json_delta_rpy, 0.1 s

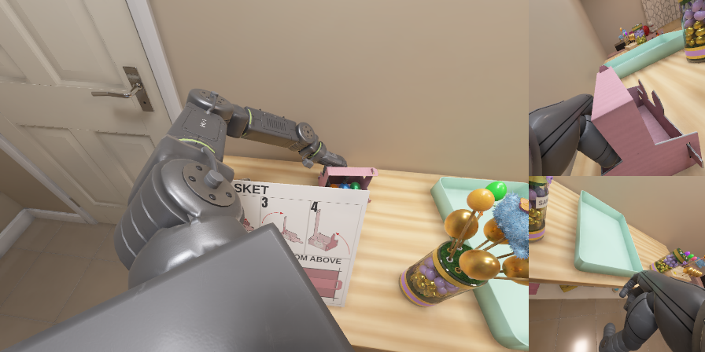R 497 -260 151, -10 -3 -99, 96 28 -10, 28, tips 13 11 91, 13 68 92, 5 36 62, -9 33 56, -18 33 50. L 515 376 40, 6 -34 -94, -89 40 -20, 24, tips 12 -13 105, 13 -63 106, 6 -37 54, -9 -35 49, -18 -34 44. Base. Head 62 50. Camera 89 69 633, 30 57 -77, 88 -47 0

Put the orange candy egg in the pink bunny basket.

{"left": {"position": {"x": 1.1, "y": 2.7, "z": 14.1}, "rotation": {"roll": 0.8, "pitch": -0.4, "yaw": 0.0}}}
